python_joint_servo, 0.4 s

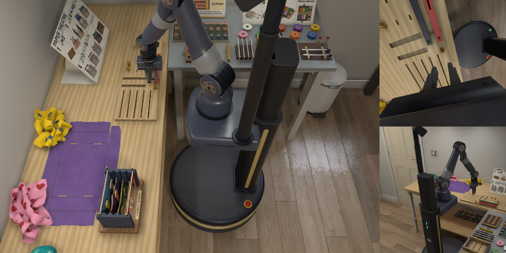R joints 30 36 110 1 34 -124, 362 -175 124, 0 1 -100, -100 -6 0, 27. Torso joints 579. Base. Camera 104 876 1293, 4 -56 -83, -100 -7 0
arm.servo_j([0.530, 0.637, 1.927, 0.014, 0.586, -2.169])
arm.gripper.move(0.027)
torso.move(0.579)
base.move(0.000, 0.000, 0.000)

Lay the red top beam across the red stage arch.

arm.servo_j([0.763, 0.833, 1.687, -0.003, 0.625, -2.388])
